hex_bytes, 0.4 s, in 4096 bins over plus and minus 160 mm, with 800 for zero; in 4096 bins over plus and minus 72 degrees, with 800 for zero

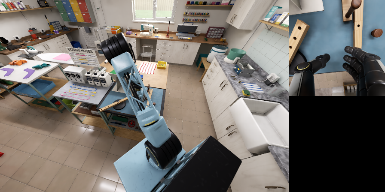R -59 837 711, 1 100 1, 92 0 -39, 41, tips 0 -33 175, 30 31 178, 0 31 178, -30 31 178. Base. Camera 947, 0 73 68, 100 0 0

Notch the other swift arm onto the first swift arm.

9CDB968EE80C7F0712BA0800800800800800800800800800800800800800800800
